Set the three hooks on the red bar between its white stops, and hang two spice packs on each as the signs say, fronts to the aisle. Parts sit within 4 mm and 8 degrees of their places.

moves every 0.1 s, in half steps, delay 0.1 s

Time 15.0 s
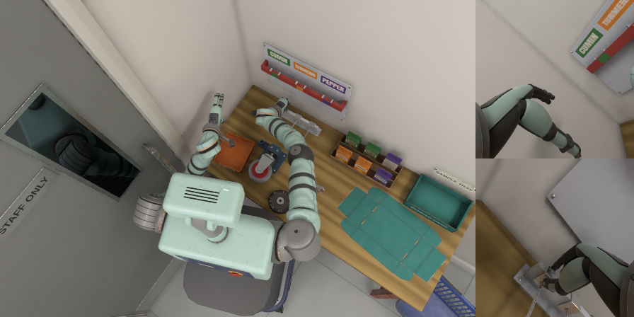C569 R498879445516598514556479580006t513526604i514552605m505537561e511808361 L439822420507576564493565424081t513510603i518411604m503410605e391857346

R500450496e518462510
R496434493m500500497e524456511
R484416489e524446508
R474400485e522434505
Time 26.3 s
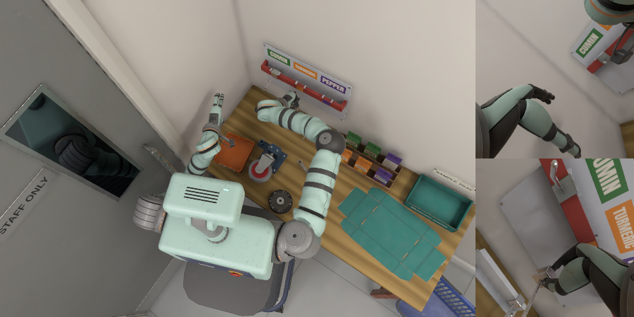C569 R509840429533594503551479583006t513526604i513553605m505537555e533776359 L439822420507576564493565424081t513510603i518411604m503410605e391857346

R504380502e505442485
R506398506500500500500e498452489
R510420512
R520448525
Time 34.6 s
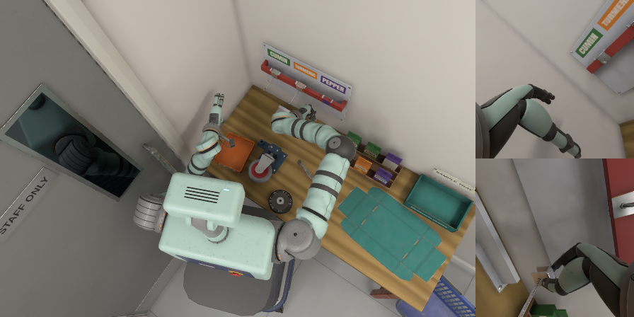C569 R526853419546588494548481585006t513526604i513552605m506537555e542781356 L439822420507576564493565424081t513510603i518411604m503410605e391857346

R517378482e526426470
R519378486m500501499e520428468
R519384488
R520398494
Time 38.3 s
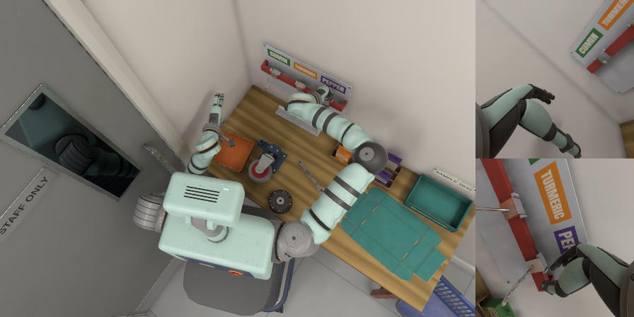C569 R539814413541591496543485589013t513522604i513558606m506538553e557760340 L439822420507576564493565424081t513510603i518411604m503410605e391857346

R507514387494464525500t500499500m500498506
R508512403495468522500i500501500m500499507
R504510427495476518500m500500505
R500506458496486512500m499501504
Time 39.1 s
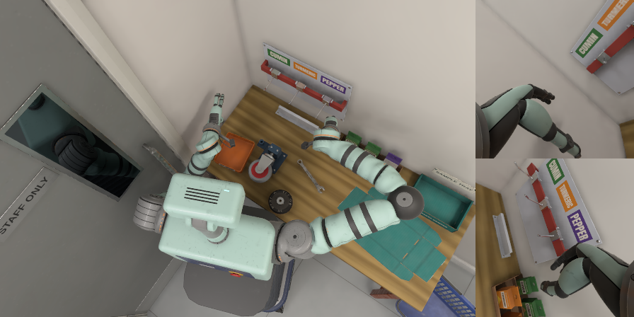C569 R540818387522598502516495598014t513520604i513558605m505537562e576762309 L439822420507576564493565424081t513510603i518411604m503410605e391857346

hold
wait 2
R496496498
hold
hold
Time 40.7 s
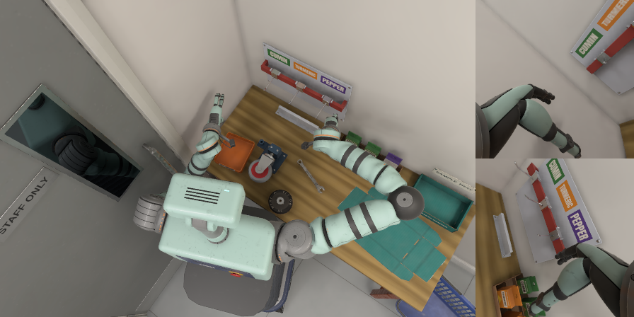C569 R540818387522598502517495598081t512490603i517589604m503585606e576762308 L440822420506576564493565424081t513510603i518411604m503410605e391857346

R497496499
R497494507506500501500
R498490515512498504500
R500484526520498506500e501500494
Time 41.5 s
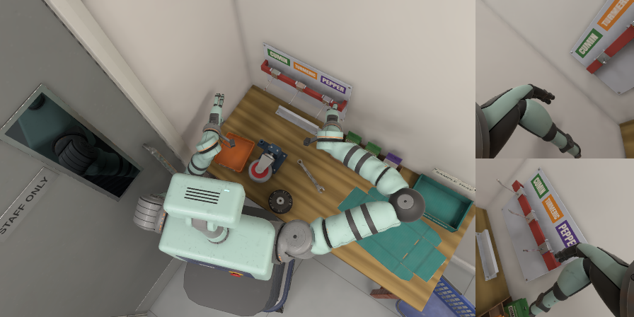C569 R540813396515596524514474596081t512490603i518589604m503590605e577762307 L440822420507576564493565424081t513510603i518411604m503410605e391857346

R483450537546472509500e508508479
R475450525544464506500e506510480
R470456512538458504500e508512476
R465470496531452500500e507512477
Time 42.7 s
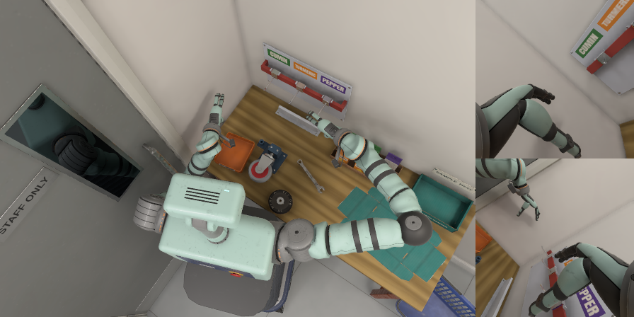C569 R529814389482587546432455558081t512490603i518589604m503590605e580767292 L440822420507576564493565424081t513510603i518411604m503410605e391857346

R550558445469488465500e500500486
R548548453472494470500e499498491
R542536462477498474500e500500493
R534522472483500480500
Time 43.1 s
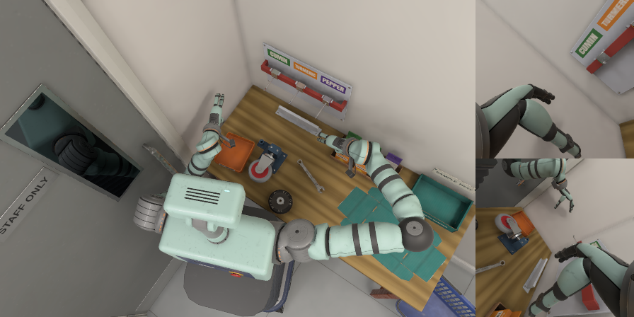C569 R539827378499596527420483557081t512490603i518589604m503590605e580767288 L440822420506576564493565424081t513510603i518411604m503410605e391857346

R522512482490500488500
R506502491494500494500
hold
hold
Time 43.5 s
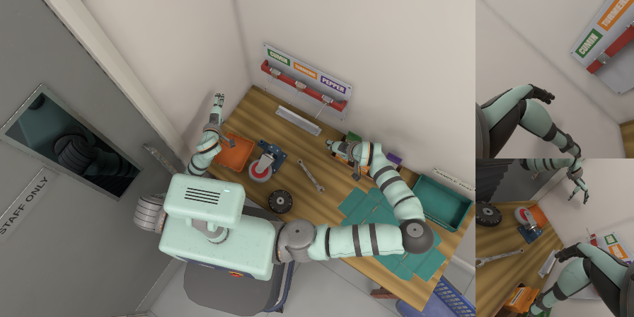C569 R546832372511598516418500558081t512490603i518589604m503590605e580767287 L440822420506576564493565424081t513510603i518411604m503410605e391857346

hold
hold
R503504505t500503501i500496501m500496500
R511512517t500509501i500491501m500490500
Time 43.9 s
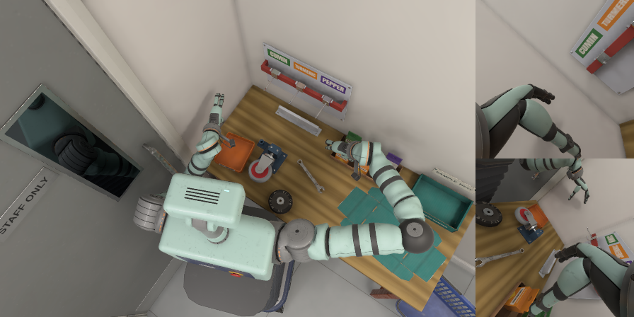C569 R546832373511598515418500558081t512490603i518589604m503590605e580767287 L440822420506576564493565424081t513510603i518411604m503410605e391857346

R521522534t500503501i500497501m500498501
R533534548502500499500t500508502i500496501m500496500
R544546562t500503500i500497500m500496500
R549552571i500496500m500496500
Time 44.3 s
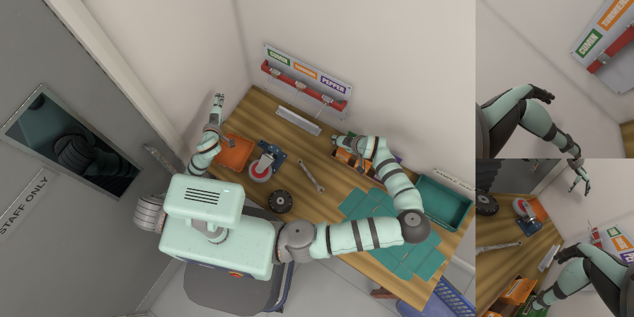C569 R553839382511598516418500558075t512496605i518583606m503584605e581771294 L440822420506576564493565424081t513510603i518411604m503410605e391857346

R549554571i500498499m500496500
R546550566t500498500i500502500m500499500
R537538552t500503501i500498500m500497500
R526526538t500501500i500499500m500499500
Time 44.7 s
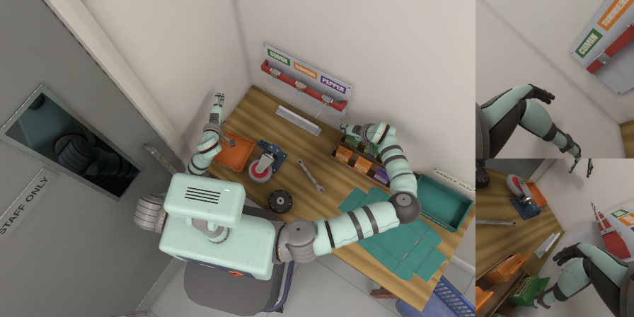C569 R563851397510598515418500557070t512498605i518581606m503580605e579782309 L440822420506576564493565424081t513510603i518411604m503410605e391857346

R513512520i500499500
R504502507t500505500i500498500m500499500
R500498500t500510501i500494501m500496500
hold
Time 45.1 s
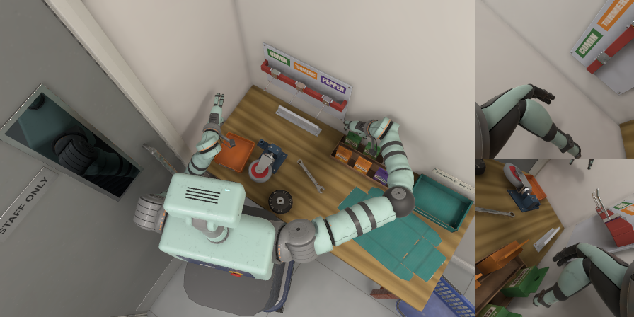C569 R567854401511598516418500558064t512502605i518578606m503578605e578786315 L440822420507576564493565424081t513510603i518411604m503410605e391857346

Rt500496499i500502499m500501500
R497496499t500493499
hold
hold
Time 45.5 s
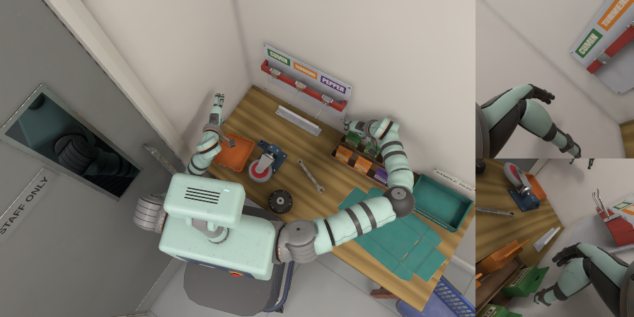C569 R567855401511598516418500558063t512502605i518578605m503578605e578786315 L440822420506576564493565424081t513510603i518411604m503410605e391857346

R497508499
R497520499
R497530499
R500536500500500500500
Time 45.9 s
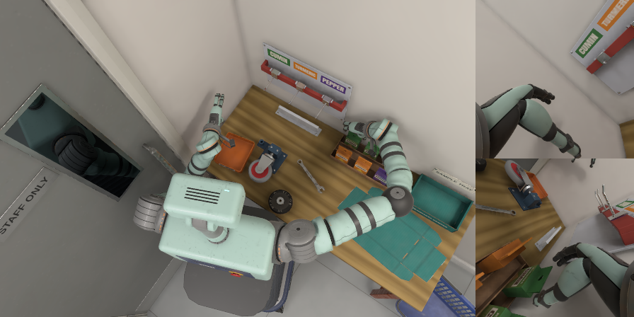C569 R566858401511598516418500558066t512500605i518579605m503578605e577788316 L440822420506576564493565424081t513510603i518411604m503410605e391857346

R497538499
R497534499i500496501m500497500
R497530499t500503500i500494501m500495500
R499522498i500494500
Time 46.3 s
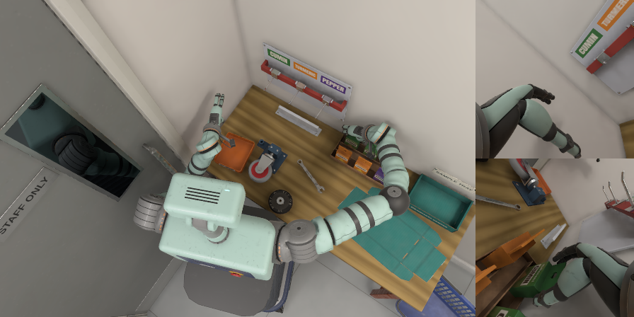C569 R567867402511598516418500557064t512500605i518577605m503577605e576793317 L440822420506576564493565424081t513510603i518411604m503410605e391857346

R498510497m500495500
Rt500502500i500497500m500495500
Rt500502500i500495500m500495500
Ri500495500m500495500
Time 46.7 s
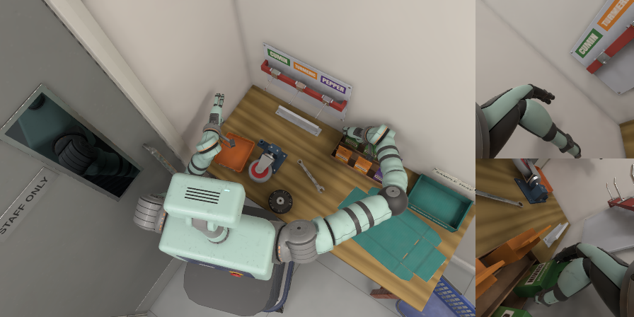C569 R567870402511598516418500558056t513503605i518572605m503571605e576795318 L440822420506576564493565424081t513510603i518411604m503410605e391857346

Rt500499500i500496500m500500499
R497496499t500502500i500499500m500499500
R497494499t500508500i500497500m500498500
Rt501512500i500495500m500496500
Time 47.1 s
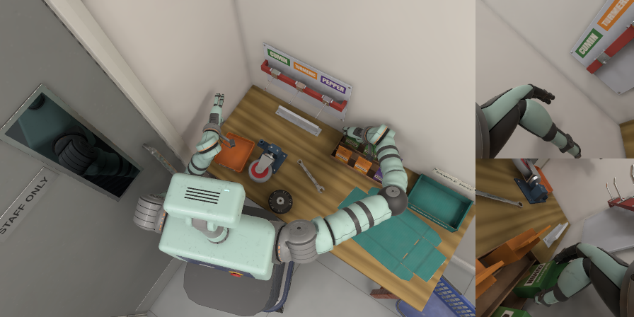C569 R567869402511598516418500558054t513503605i518569605m503570605e576795318 L440822420506576564493565424081t513510603i518411604m503410605e391857346

R499492498
R496480498t500511499i500493499m500495499
R496464498i500492499m500494499
R496444498
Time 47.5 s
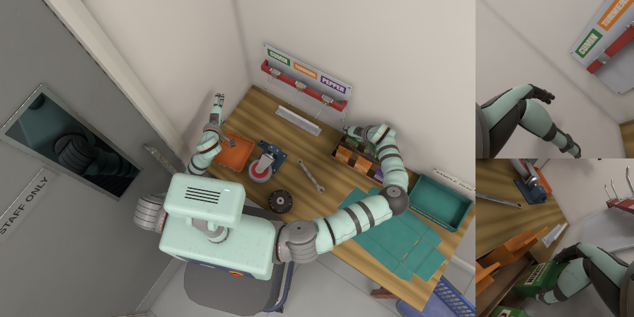C569 R567868402511598516418500558052t513505605i518569606m503570605e576794318 L440822420506576564493565424081t513510603i518411604m503410605e391857346

R496422498t500511500
R494400494498500501500
R493386493
R490386492
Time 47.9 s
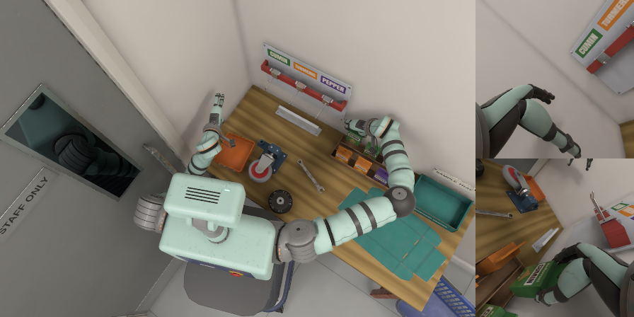C569 R566849401511598515418500558051t513505605i518568605m503568605e578785315 L440822420506576564493565424081t513510603i518411604m503410605e391857346

R484396489
R466426476
R445456466
R424478453
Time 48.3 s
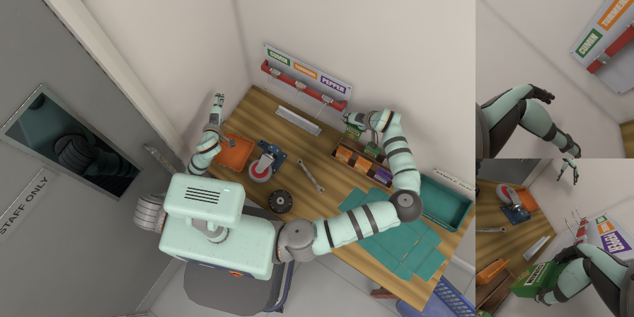C569 R561830397511598515418500558051t513505605i518568605m503568605e579774309 L440822420506576564493565424081t513510603i518411604m503410605e391857346

R404492445
R390498456
R382498477
R383498512e486494556
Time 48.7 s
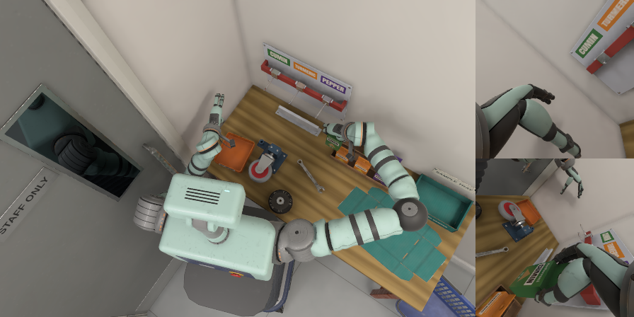C569 R543829388511598516418500558051t513505605i518568605m503568605e579770302 L440822420506576564493565424081t513510603i518411604m503410605e391857346

R387496545
R393494562
R397492569
R399492568
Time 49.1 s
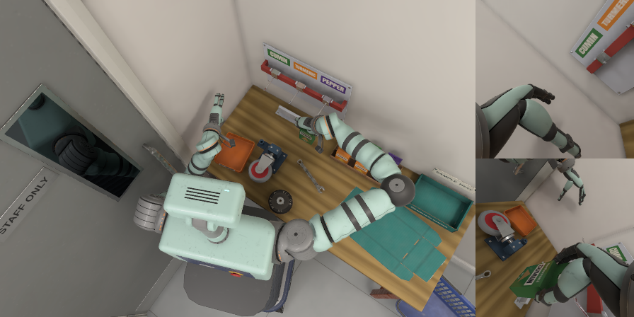C569 R516829398511598515418501558051t513505605i518568605m503568605e574769319 L440822420506576564493565424081t513510603i518411604m503410605e391857346

R399492568
R401494572e423504596
R402494578
R409494581
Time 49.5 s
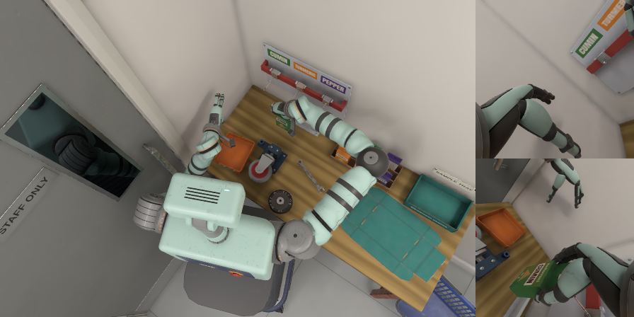C569 R494828414511598514418501557051t513505605i518568605m503568605e560770340 L440822420506576564493565424081t513510603i518411604m503410605e391857346

R421496580
R438496570
R456496551
R476496529
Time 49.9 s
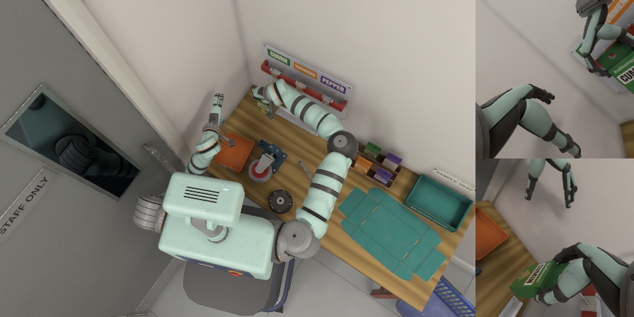C569 R478828430511598514418501557051t513505605i518568605m503568605e541773355 L439822420507576564493565424081t513510603i518411604m503410605e391857346

R490496511
hold
hold
R502498499
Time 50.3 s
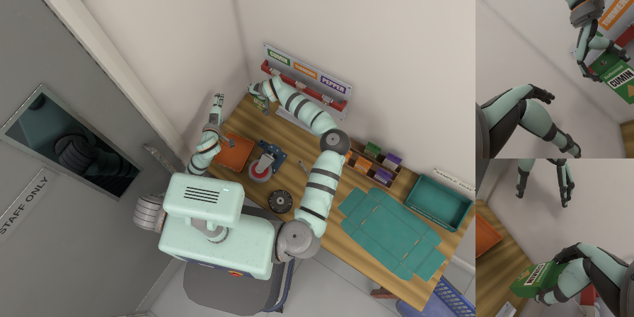C569 R476828433511598515418500558051t513505605i518568605m503568605e536775358 L439822420507576564493565424081t513510603i518411604m503410605e391857346

hold
R502498499502500499500
R506498506502500496500
R511498514502502496500
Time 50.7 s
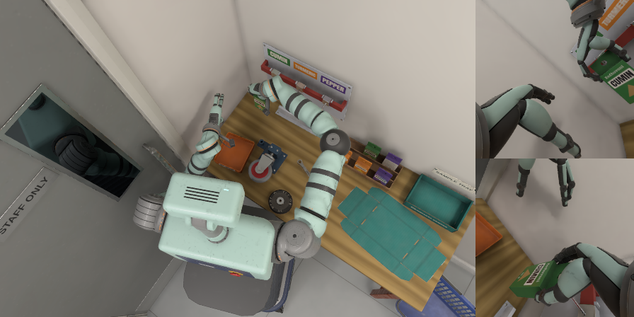C569 R476828434511598516418500558051t513505605i518568605m503568605e536775358 L439822420507576564493565424081t513510603i518411604m503410605e391857346

R514502519502502496500
R516504521502500496500
R514504519
R515504517
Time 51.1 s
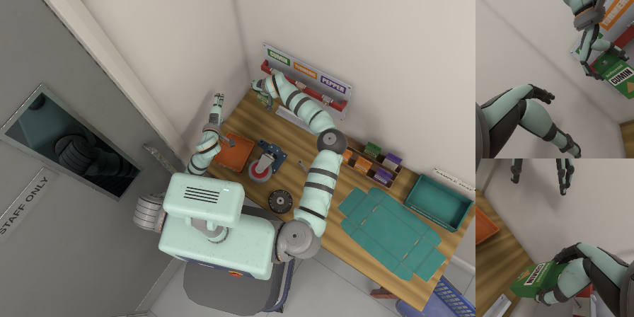C569 R479829438514598517419502558051t513505605i518568605m503568605e534776359 L439822420507576564493565424081t513510603i518411604m503410605e391857346

R516500518
R518498522
R519496523
R519496523
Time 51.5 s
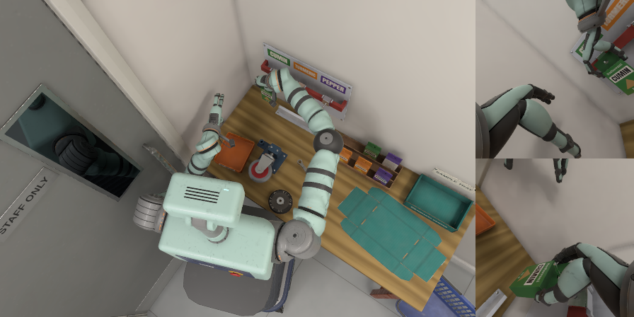C569 R483830444514598517419502558051t513505605i518568605m503568605e531779360 L439822420507576564493565424081t513510603i518411604m503410605e391857346

R516500518
R509502511
hold
R501498497
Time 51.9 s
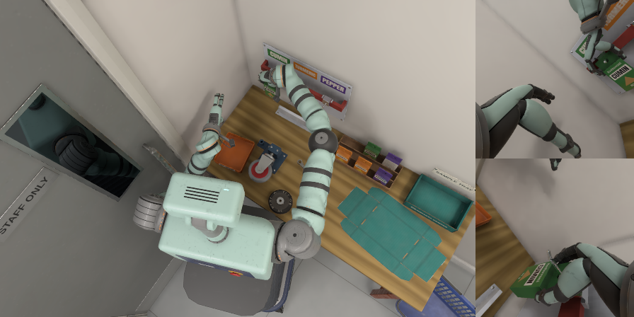C569 R486831448514598517419502558051t513505605i518568605m503568605e528781361 L439822420507576564493565424081t513510603i518411604m503410605e391857346

hold
hold
R499498498t501509500i499495500m500496499
R499500498t500503500i500498500m500499500
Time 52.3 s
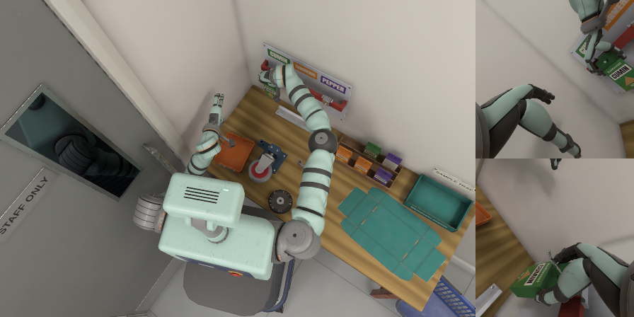C569 R486831448514597517419502558051t512505605i518568605m503568605e528781361 L439822420507576564493565424081t513510603i518411604m503410605e391857346

R501498497t500499500i500501500m500501500
R500496496t500499500i500502500m500502500
Rt500498500i500502500m500502500
R498494497t500498500i500503500m500503500
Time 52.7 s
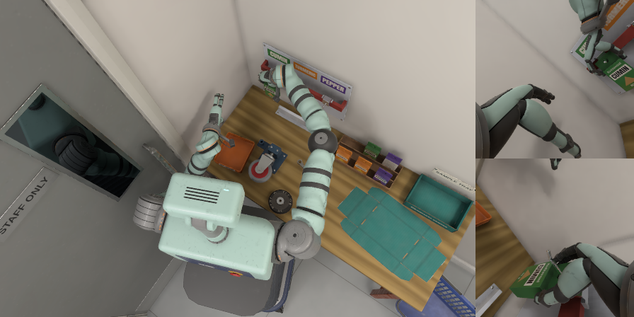C569 R486831448514598517419502558055t512503604i518570605m503570605e527781362 L439822420507576564493565424081t513510603i518411604m503410605e391857346

R493494488t500495500i500507500m500507500
R484496475i500508500m500508500
R471494454t500498500
R463492438t500502500
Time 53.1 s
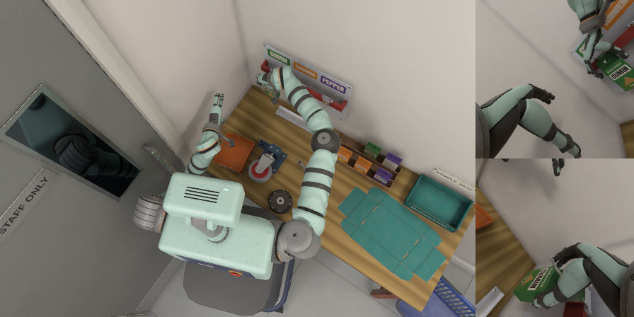C569 R484830445514597517419502558066t512498604i518577605m503577605e530780361 L439822420507576564493565424081t513510603i518411604m503410605e391857346

R460492428t500502500
R462492425
R486494429
R517498433
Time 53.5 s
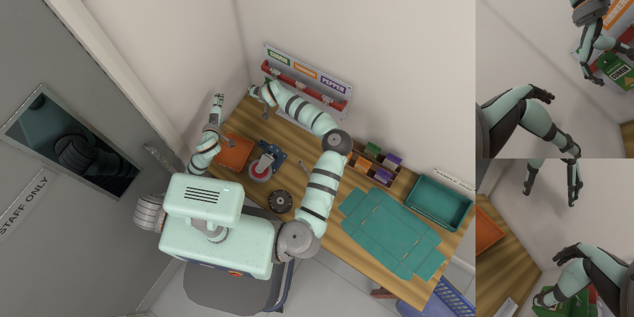C569 R476829431514597518419502558066t513500605i518579605m503579605e537773357 L439822420507576564493565424081t513510603i518411604m503410605e391857346

R552502437
R580506436498500501500e579492448
R595506433e580494436
R598506431498500501500e577498428
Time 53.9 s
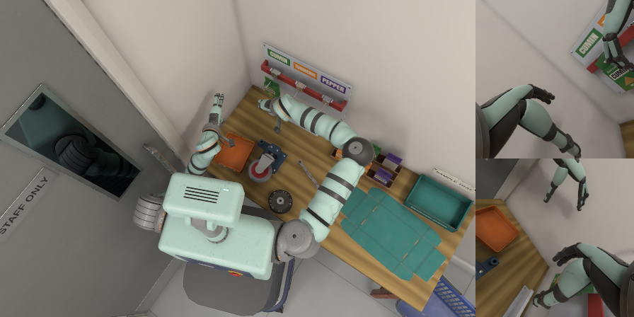C569 R488830416514597518419501558066t513500605i518579605m503579605e551770348 L439822420507576564493565424081t513510603i518411604m503410605e391857346

R597506432e572500422
R597508432e564500417
R597508432498500501500e559498409
R597508432
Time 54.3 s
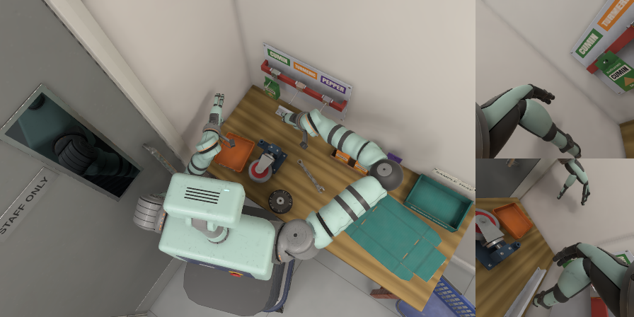C569 R510832401513598518419500558066t513500605i518579605m503579605e568769330 L440822420507576564493565424081t513510603i518411604m503410605e391857346

R599508436496500500500
R599510440
R601516451
R607522464
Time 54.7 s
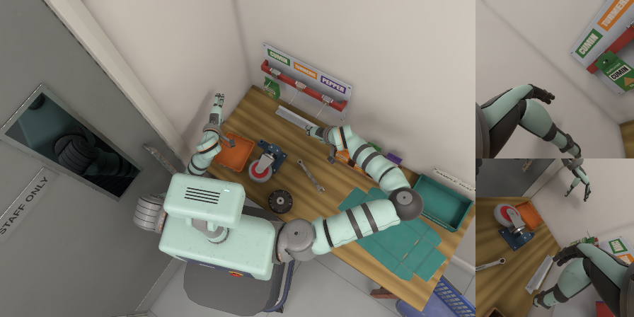C569 R532835388512598517418500558066t512500605i518579605m503579605e578770309 L440822420507576564493565424081t513510603i518411604m503410605e391857346

R609530481
R607536497500500500500
R606540507
R605540512
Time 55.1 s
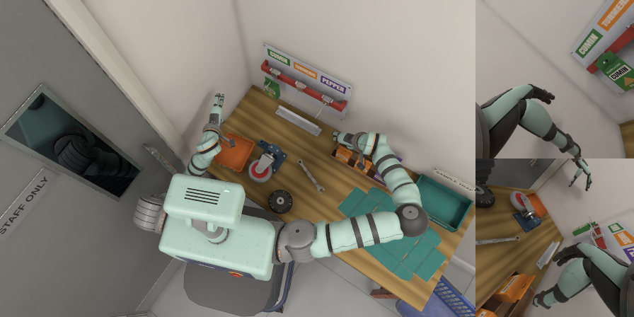C569 R556843385511598516419500558066t512500605i518579605m503579605e581773299 L440822420507576564493565424081t513510603i518411604m503410605e391857346

R600540513
R594538510
R575530507
R554520506
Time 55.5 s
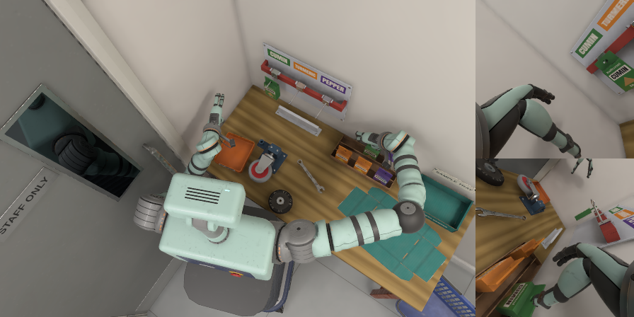C569 R578852388511598516418499558066t512500605i518579605m503579605e581781302 L440822420507576564493565424081t513510603i518411604m503410605e391857346

R529510505499500498500
R511500503
hold
hold
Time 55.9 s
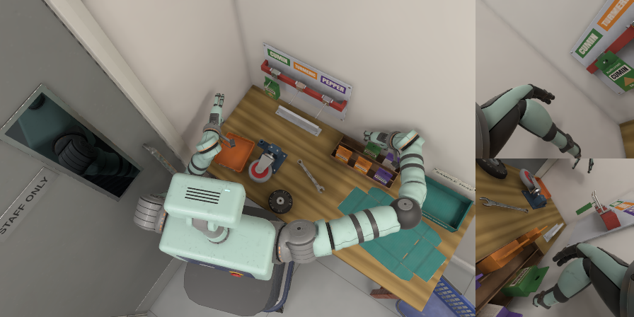C569 R584855389511598516418500558066t512500605i518579605m503579605e580784306 L440822420507576564493565424081t513510603i518411604m503410605e391857346

hold
R497510499
R497522499
R499530498
R497536499
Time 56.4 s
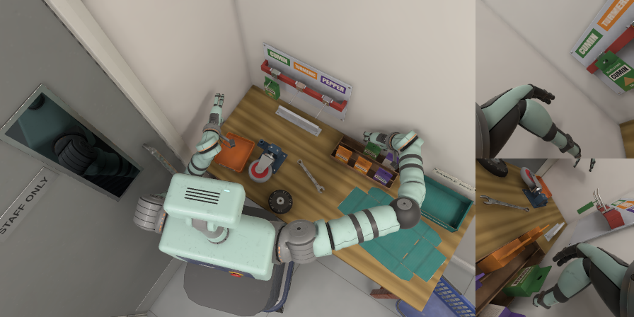C569 R584857389511598516418500558066t512500605i518579605m503579605e580786307 L440822420506576564493565424081t513510603i518411604m503410605e391857346

R497536499
R497536499t500503500i500497500m500497500
R497530499t500505500i500495500m500495500
R498522497i500495500
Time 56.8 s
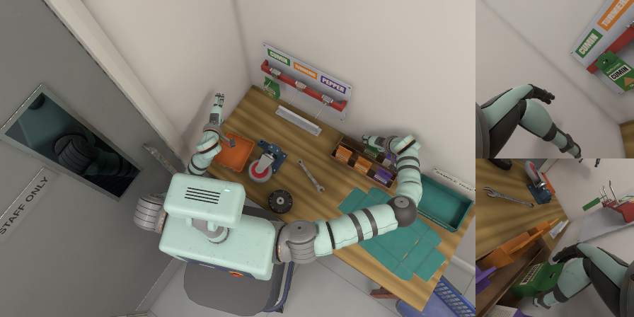C569 R584866389511598516418500558065t513500605i518578605m503578605e579791309 L440822420506576564493565424081t513510603i518411604m503410605e391857346

R499510498t500505500i500495500m500495500
Rt500505500i500495500m500495500
R496496498i500495500m500495500
Rt500499500i500499500m500498500
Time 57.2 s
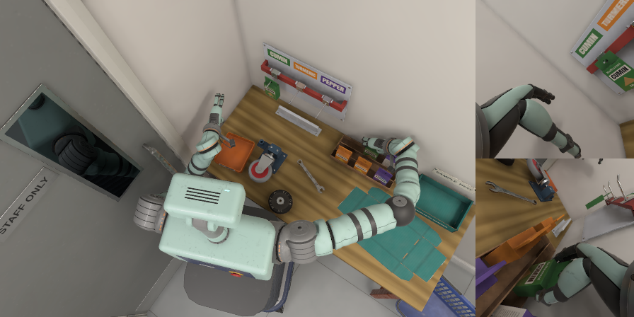C569 R584870389511598516418500558054t513506604i518572605m503572605e579793310 L440822420506576564493565424081t513510603i518411604m503410605e391857346

Rt500504500i500498500
Rt500510500i500495500m500499500
R499492498t501514500i500493500m500497500
R497480499
R496466498t501512499i500492499m500495499
